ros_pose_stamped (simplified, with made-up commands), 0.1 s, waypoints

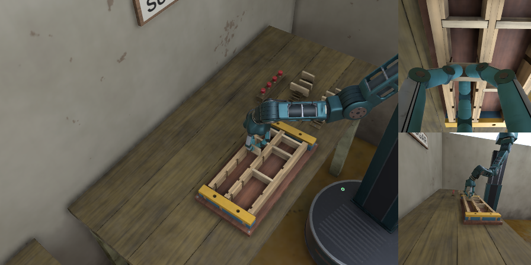R 467 -342 95, 9 3 -100, 26 96 5, 10, tips 0 -13 150, 9 5 151, -14 8 152. Base. Camera 1109 301 1260, -34 -55 -77, -80 60 -7
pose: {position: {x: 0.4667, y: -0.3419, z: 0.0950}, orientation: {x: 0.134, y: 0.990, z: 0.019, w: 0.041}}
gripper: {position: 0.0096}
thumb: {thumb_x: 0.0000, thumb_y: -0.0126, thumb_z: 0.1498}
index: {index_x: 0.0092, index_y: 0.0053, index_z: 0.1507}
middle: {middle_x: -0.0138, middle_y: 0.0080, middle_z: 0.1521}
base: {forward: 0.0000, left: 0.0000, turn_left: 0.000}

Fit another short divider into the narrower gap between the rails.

pose: {position: {x: 0.4658, y: -0.3418, z: 0.0863}, orientation: {x: 0.134, y: 0.990, z: 0.016, w: 0.036}}
gripper: {position: 0.0000}
thumb: {thumb_x: 0.0000, thumb_y: -0.0097, thumb_z: 0.1484}
index: {index_x: 0.0024, index_y: 0.0010, index_z: 0.1467}
middle: {middle_x: -0.0038, middle_y: 0.0020, middle_z: 0.1471}
base: {forward: -0.0005, left: 0.0000, turn_left: 0.000}
